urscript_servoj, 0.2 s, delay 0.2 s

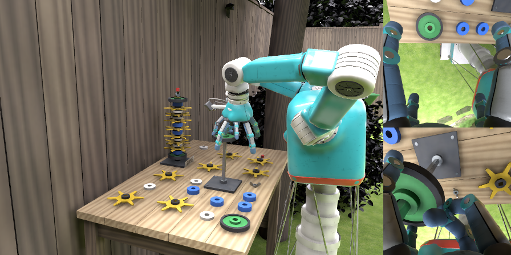R joints 112 29 -79 99 -73 77 57, 382 40 211, 2 12 -99, -82 -57 -8, 41, tips 0 -72 122, -11 0 104, 0 -18 79, -77 0 121. L joints 57 136 -40 130 -38 79 -22, 257 396 288, 2 -23 -97, 77 -62 16, 126, tips 0 73 123, 73 0 123, 0 -73 123, -73 0 123. Torso joints 304. Base. Camera 24 1330 543, 37 -90 -22, -92 -39 1
servoj([1.9600, 0.5088, -1.3839, 1.7211, -1.2708, 1.3502, 0.9894]) # right
rq_move(172) # right
set_thumb([0.000, -0.072, 0.122]) # right
set_index([-0.011, 0.000, 0.104]) # right
set_middle([0.000, -0.018, 0.079]) # right
set_ring([-0.077, 0.000, 0.121]) # right
servoj([0.9980, 2.3773, -0.7017, 2.2705, -0.6671, 1.3742, -0.3850]) # left
rq_move(0) # left
set_thumb([0.000, 0.073, 0.123]) # left
set_index([0.073, 0.000, 0.123]) # left
set_middle([0.000, -0.073, 0.123]) # left
set_ring([-0.073, 0.000, 0.123]) # left
set_torso([0.304])
set_base([0.000, 0.000, 0.0000])

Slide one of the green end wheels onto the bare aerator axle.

servoj([1.8266, 0.4479, -1.5072, 1.7571, -1.4486, 1.2122, 1.0445]) # right
rq_move(202) # right
set_thumb([0.000, -0.066, 0.124]) # right
set_index([-0.012, 0.000, 0.103]) # right
set_middle([0.000, -0.017, 0.079]) # right
set_ring([-0.066, 0.000, 0.125]) # right
set_base([0.000, 0.000, -0.0001])
